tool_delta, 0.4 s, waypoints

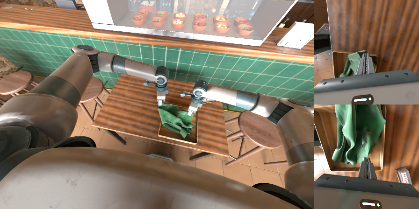R 237 683 352, 3 100 -5, 41 3 91, 2. L 20 625 402, -1 100 0, -3 0 100, 2. Base. Camera 1542, 0 85 53, 100 0 0

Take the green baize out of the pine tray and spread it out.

R484505356497504488498 L539517385500499516503 B500500500
